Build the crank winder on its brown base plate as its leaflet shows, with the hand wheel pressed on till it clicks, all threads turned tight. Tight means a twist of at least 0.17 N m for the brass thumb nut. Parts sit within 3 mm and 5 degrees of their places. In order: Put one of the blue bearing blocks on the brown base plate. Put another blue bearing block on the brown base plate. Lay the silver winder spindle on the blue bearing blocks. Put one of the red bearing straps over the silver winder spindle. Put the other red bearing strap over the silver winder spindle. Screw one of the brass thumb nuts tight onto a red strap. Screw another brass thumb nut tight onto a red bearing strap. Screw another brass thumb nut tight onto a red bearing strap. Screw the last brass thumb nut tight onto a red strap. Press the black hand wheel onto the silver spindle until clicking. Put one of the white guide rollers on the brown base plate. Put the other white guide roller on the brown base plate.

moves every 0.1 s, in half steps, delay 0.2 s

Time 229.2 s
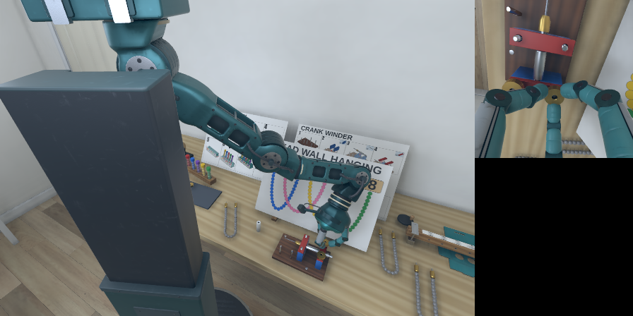C534 R567663371499600500576501565018t500483652i516509651m486508651e518583382

Rt500499499i502501499m499501499
Rt500498499m499501499
Ri502501500
Rt500499500i501500500
hold
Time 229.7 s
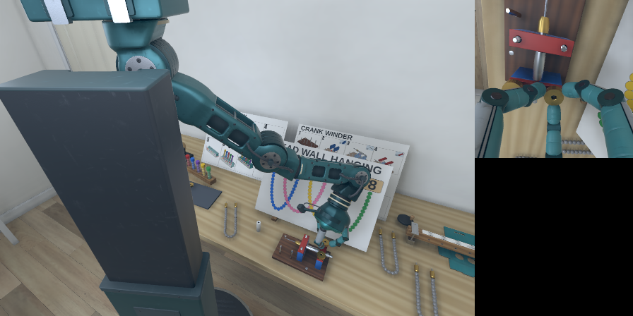C534 R567663371499600500576501565025t500479651i519511651m483510652e518583382

hold
R500498500t500498500i502501500m498501500
R500496500501500498500t500496501i503502501m496502501
R498490499499494490500t500492501i507504501m492504501
R493486500499488483500
R489482503499484478500
R489480503498484477500
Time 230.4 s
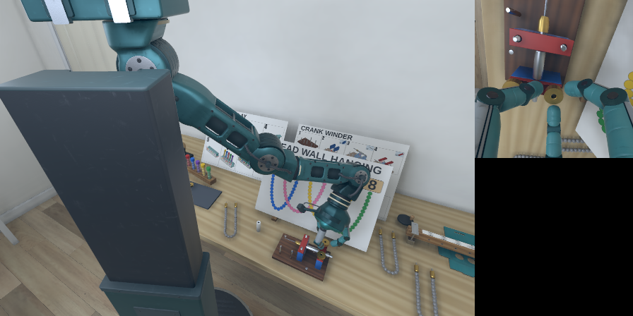C534 R567663371500600500576500565031t500476652i521512652m480512652e515587382

R490480501498484477500m499501500
R483480501496478481500
R468476501490470486500
R456472503484466492500
